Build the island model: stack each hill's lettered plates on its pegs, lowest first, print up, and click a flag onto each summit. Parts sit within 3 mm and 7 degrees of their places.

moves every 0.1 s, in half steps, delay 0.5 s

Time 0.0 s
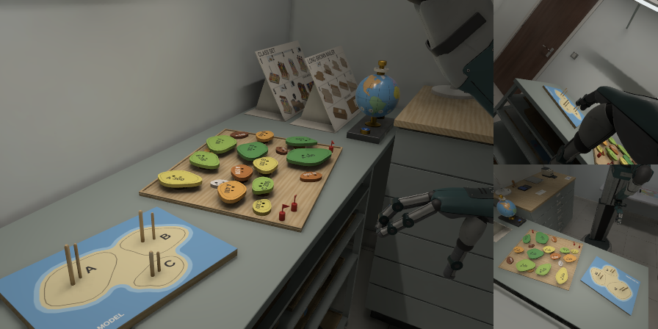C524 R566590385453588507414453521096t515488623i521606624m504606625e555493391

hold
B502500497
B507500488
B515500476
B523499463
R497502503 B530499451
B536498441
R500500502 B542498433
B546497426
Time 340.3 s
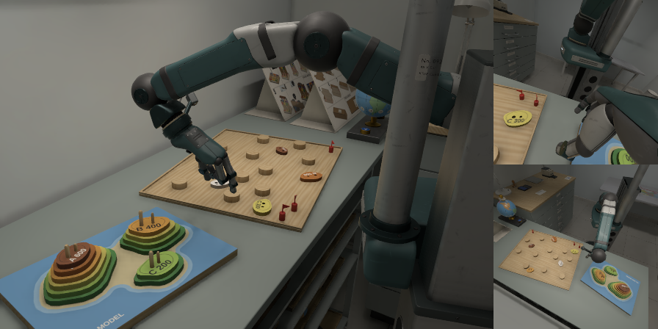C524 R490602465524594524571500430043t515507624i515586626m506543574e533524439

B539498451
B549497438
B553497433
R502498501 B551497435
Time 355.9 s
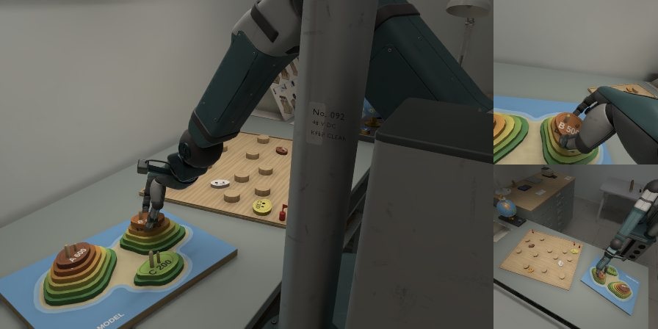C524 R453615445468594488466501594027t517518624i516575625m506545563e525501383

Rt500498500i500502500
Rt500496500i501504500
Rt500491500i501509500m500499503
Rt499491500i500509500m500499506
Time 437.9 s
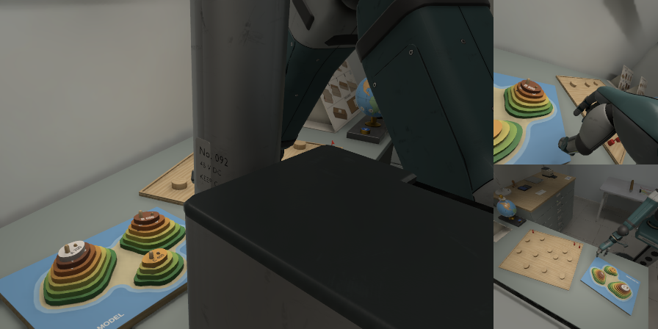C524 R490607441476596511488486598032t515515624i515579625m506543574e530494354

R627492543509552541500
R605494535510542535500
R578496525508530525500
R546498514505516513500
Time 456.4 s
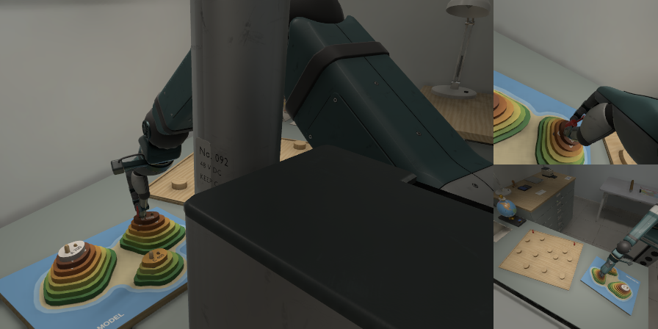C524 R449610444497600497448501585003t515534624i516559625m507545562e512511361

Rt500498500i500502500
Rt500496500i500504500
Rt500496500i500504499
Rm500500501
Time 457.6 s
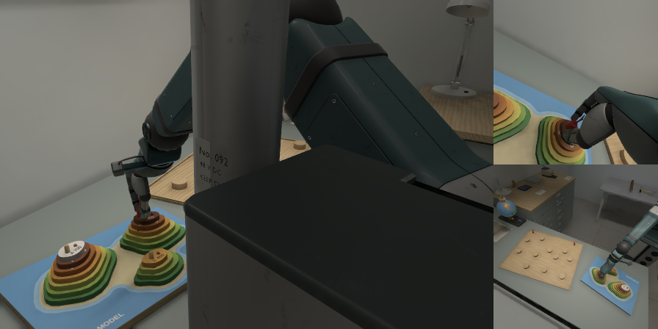C524 R449610444497600497448501585011t515529624i515565625m507544565e511511361

hold
R500500500
hold
Rt500505500i501496500
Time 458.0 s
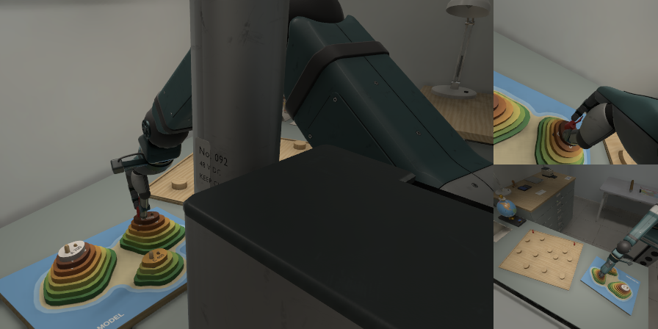C524 R449608444497600497448501585011t515529624i515565625m506543572e512510361

hold
Rt500505500i500496500
Rt500505500i500496500
Rt500504500i500496500
Rt500505500i501495500
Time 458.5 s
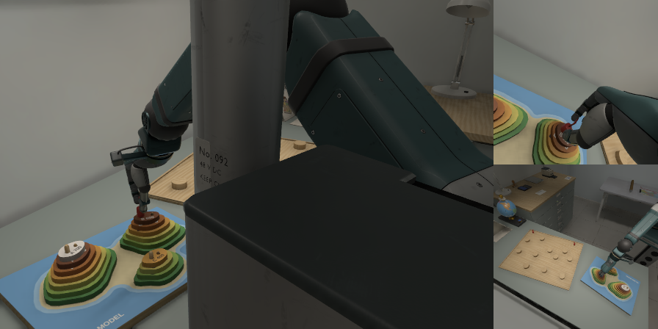C524 R449606444497600497448501585011t515529624i515565625m507543574e512509360

Rt500499500i501495500
Ri501495500
Ri501495500
Rt500505499i500498499
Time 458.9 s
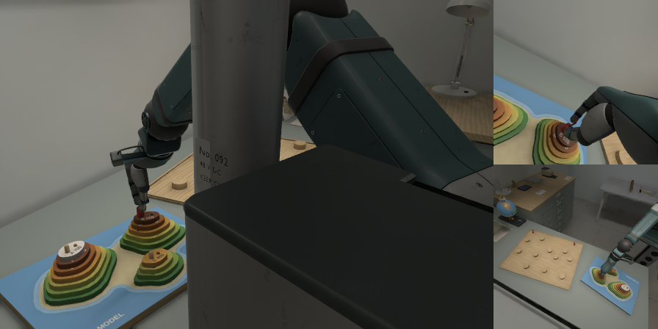C524 R449606444497600497448501585004t515533624i516561625m507544574e512509360

Rt500510498i500495498m500500498
Rt500510497m500500497
Ri501494498m500500497
Rt500508498i501493498m500500497
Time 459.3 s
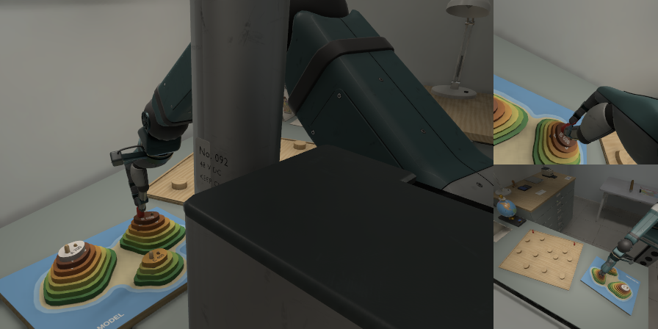C524 R449606444497600497448501585000t515534625i516556626m507544574e512509360

Rt501508498i502492497m500500497
Ri501493497m500500497
Rt501509497i501492497m500500497
R502506500m500500497
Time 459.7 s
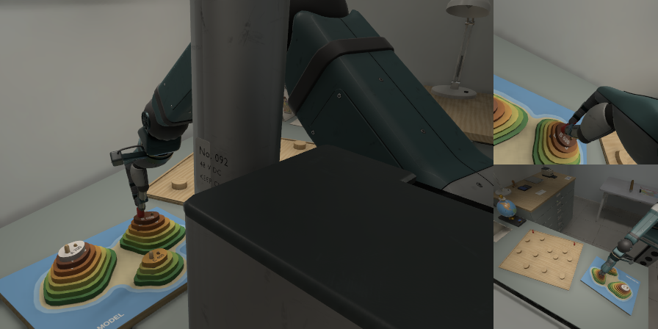C524 R449606444497600497448501585000t515538624i516554625m507544572e512509360

R502512500t501510497m500500497
R501520498m500500497
R501528498i501492497
R503530497m500501498
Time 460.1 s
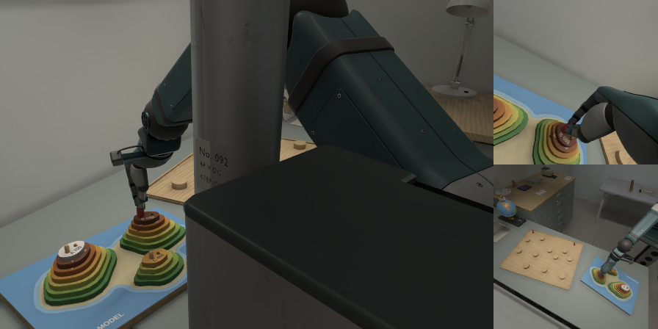C524 R449606444497600497448501585000t515538624i517553625m507544569e512509360

R503530497
hold
hold
R503516497t501505499i501496499
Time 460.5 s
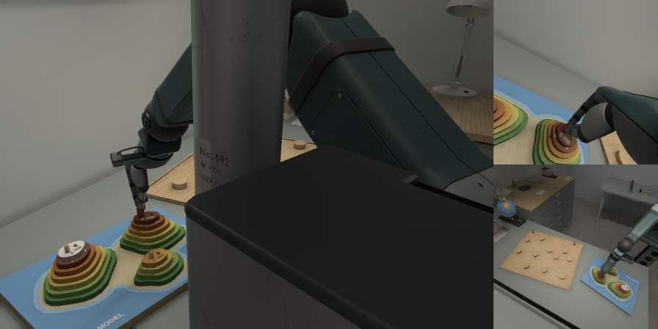C524 R449606444497600498448500585000t515539624i517552625m507544565e512509360

R503502497t500499500i500499500
R501488498t500497500i500502500
R502476500t500495500i499504500
R504466501t500490500i499511499m500500502
R509464502500502502500t500485500i499519499m500501504
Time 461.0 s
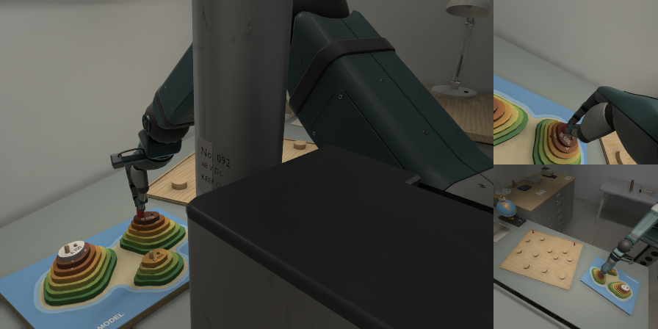C524 R449606444496600498448499585000t515539624i517552624m507545563e512509360

R518468508500506502500i499519499m500498505
R533478517499510504500i499511500m500499508
R559490532499518506500i500501501m499499507
R584500544498526509500i500497501
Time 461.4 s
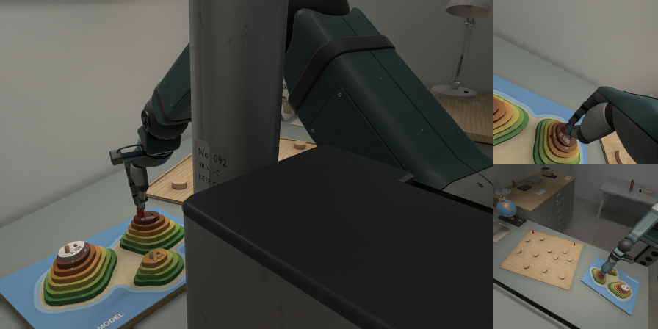C524 R449604444497600497448501585000t515536624i516556625m507545563e513508359

R606504558498534511500
R620506565499538513500m500500501
R628506567499540515500
R632506564499540513500
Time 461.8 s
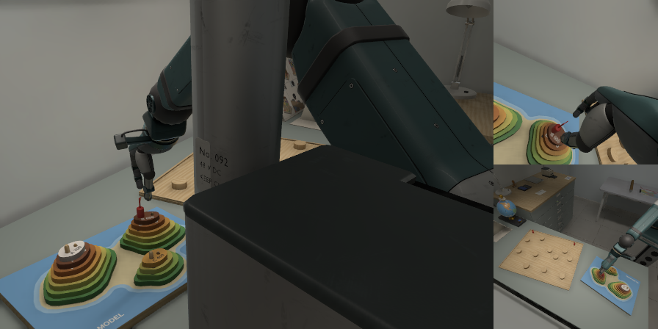C524 R453598446496600497451500587022t515522624i515575624m507544569e515505358

R633506560501540512500
R635506553501540514500
R639508544501540514500
R642508535503538514500
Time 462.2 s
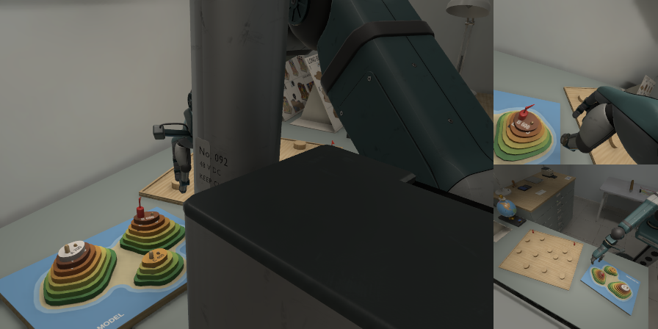C524 R472598457488599498472498596022t515521624i515573625m506544573e523504362

R644508528503538514500
R644506526503538514500
R641506525503536514500
R633506523505534511500
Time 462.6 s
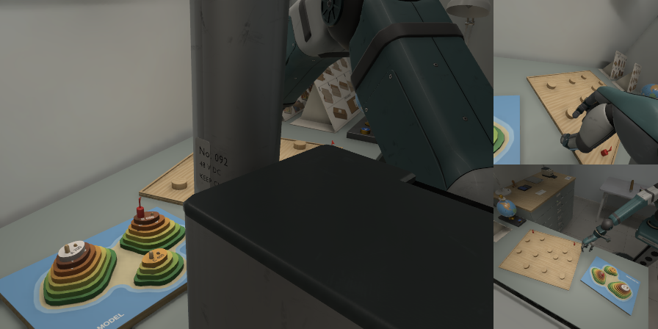C524 R497600469478597503500497600022t515521624i515573625m506543574e533504366

R609504518504528509500
R581504512502522508500
R547502508
hold
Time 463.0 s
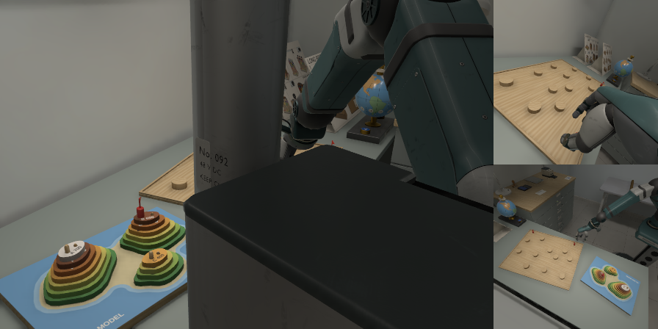C524 R525601476470595511528497596022t515521624i515573625m506543574e544505368

hold
hold
hold
hold
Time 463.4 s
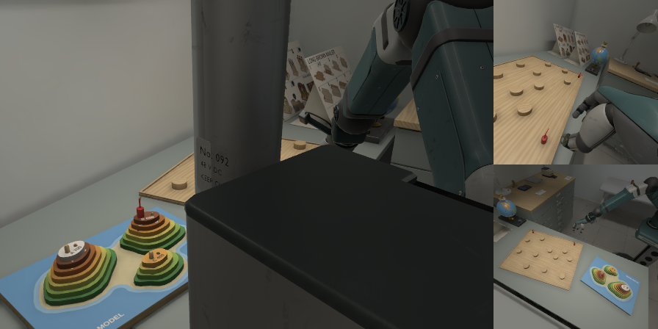C524 R547602481466592520547498588022t515521624i515573625m506543574e552506370

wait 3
R481516505502498500500t500489500i500511500
R460534511502494500500
R444546517500492500500
R442548517500492500500i500503500
R452550513500492500500
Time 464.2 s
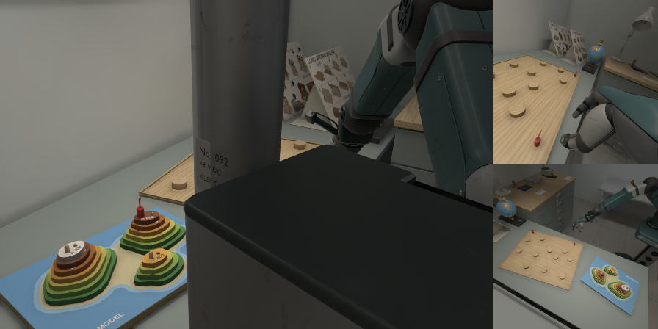C524 R549602481466592520548498588022t515521624i515573625m506543574e553507370

R463554509
R479554505
R490554502502500501500
R498552500502500500500
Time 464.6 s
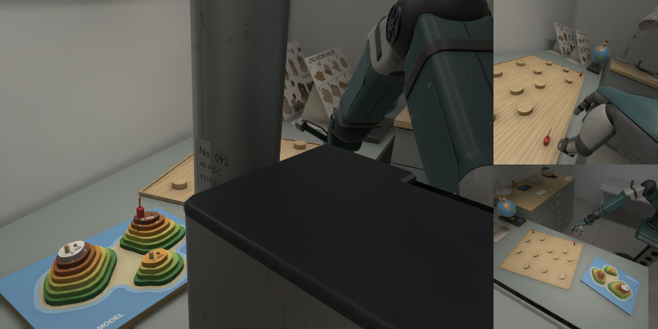C524 R542608483466592519545498589037t515512624i515583626m506544574e551511373

R500548500
R500528500
R500512500500500500500
hold
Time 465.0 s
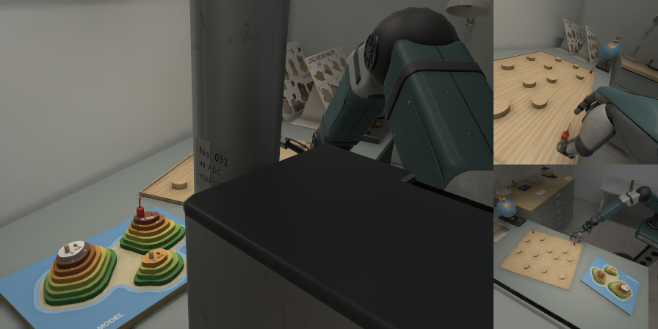C524 R535618485465592518542498591039t515510624i515584626m506544574e548519378

hold
Rt500506500i500495500
hold
hold
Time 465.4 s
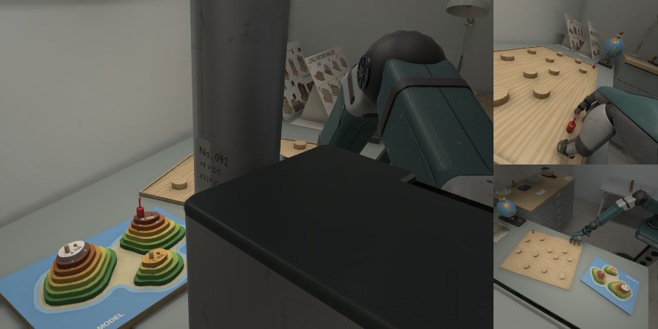C524 R534628485465592518541498591039t515510624i515584626m506544574e547524381

Rt500504500i500495500
Rt500503500i500495500
Rt500503500i500494500
Rt500503500i500494500
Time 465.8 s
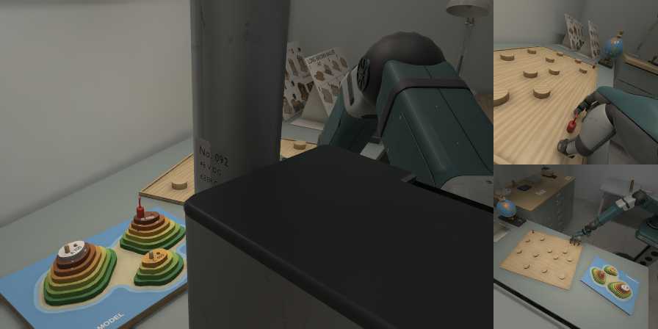C524 R534628485465592518541498591035t515513624i515581626m506544574e547525381

Rt500504500i500494500
Rt500504500i500494500
Rt500504500i500494500
Rt500504500i500494500
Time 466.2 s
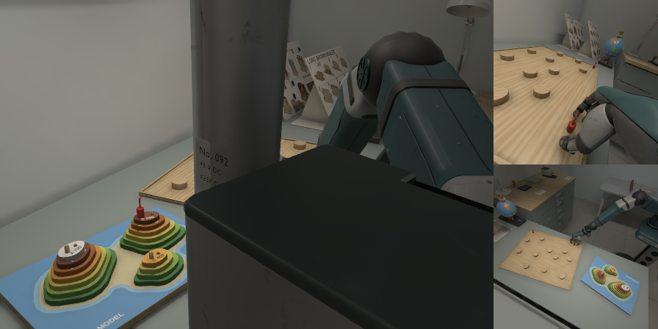C524 R534628485465592518541498591027t515518624i515575626m506544574e547525381

Rt500504500i500494500
Rt500504500i500494500
Rt500504500i500493500
Rt500504500i501493500
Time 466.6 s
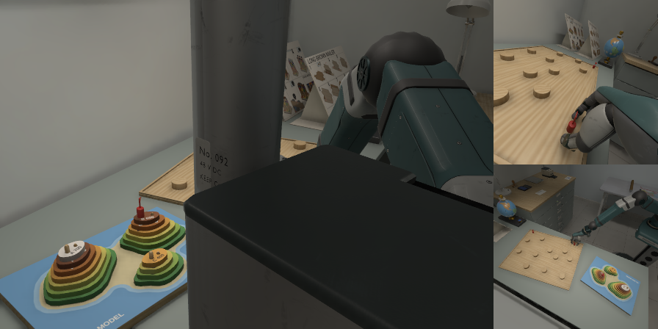C524 R534628485465592518541498591020t515522624i515569626m506544574e547525381

Rt500504500
Rt500505500
Rt500502500
Rt500503499i500494498
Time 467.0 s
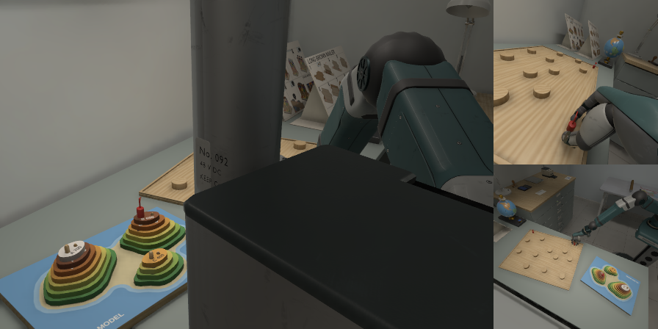C524 R534628485465592518541498591012t515526624i516562626m506544574e547525381

Rt500506498i501490497m500500497
hold
Rt500508498m500500497
Rt501508498m500500497
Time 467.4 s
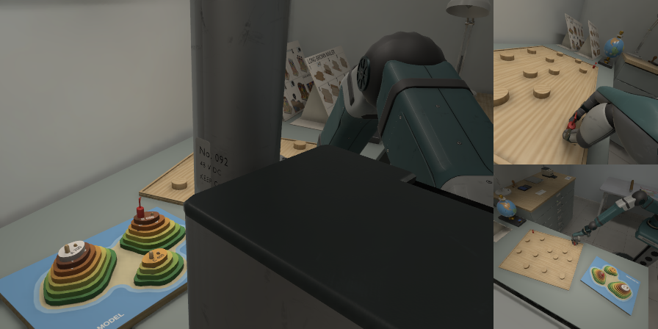C524 R534628485465592518541498591006t515530625i516557626m506544574e547525381

Rm500500497
Rm500500497
R500494498t501508498i501492497m500500497
R498470499m500500497
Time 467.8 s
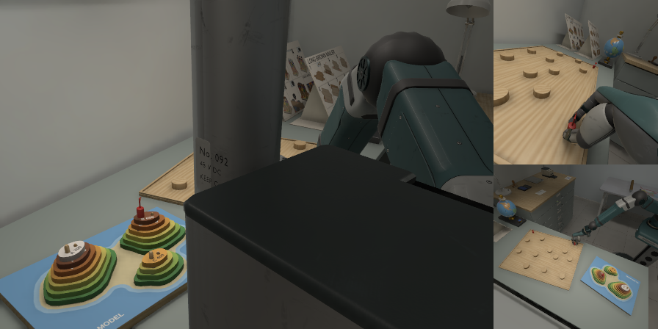C524 R534628485465592518541498591005t515529624i516554626m506544571e547525381

R492446494m500500497
R468442479500494500500m500500497
R442456460500490500500
R411470445500484500500
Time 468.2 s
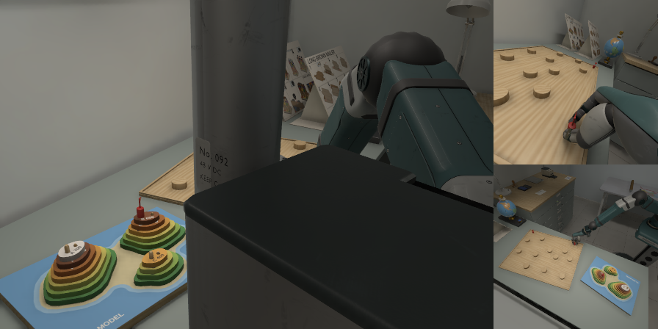C524 R534628485465592518541498591004t515530624i516554626m506544568e547525381

R392478433500482500500m500501499
R382482425500478500500
R378484424498478500500
R379484421498478500500
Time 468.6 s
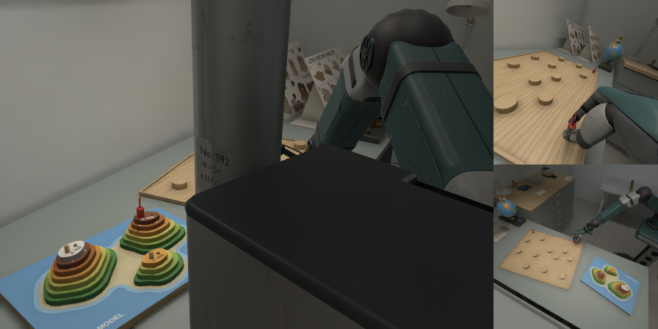C524 R530619482464592517539498592004t515530624i516554625m506544564e546518378

R382482416498478500500
R391482408500476500500
R395482401500476500500
R401482393500476500500
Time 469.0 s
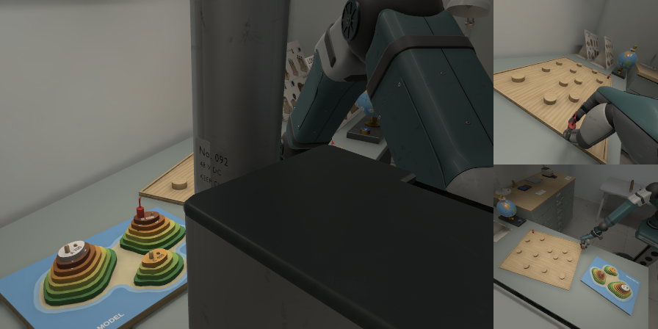C524 R509614468462592513527497596005t515530624i516554625m506545563e539509371

R405482391498478500500
R409482392498478500500
R415484399498478500500
R429486416500480500500
